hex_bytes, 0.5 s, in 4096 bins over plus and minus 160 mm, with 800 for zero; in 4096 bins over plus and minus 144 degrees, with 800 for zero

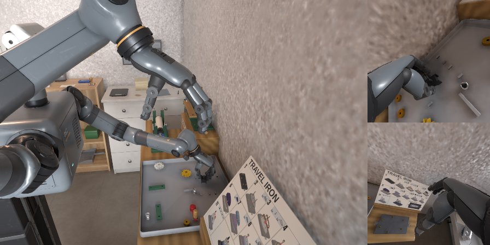R -17 186 405, 0 100 0, 98 0 -21, 96, tips 17 -13 122, 29 106 123, 6 107 125, -18 107 121. L 104 724 882, -7 100 0, -100 -7 3, 22, tips 17 -28 123, 25 -65 124, 6 -66 124, -14 -61 121. Base. Camera 775, 0 44 90, 100 -1 0

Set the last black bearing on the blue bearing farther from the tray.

8008008008008008000008008008008008008008008008008008008003E3A6D51D805811721EEA800800800800800800800800800800800800800800800
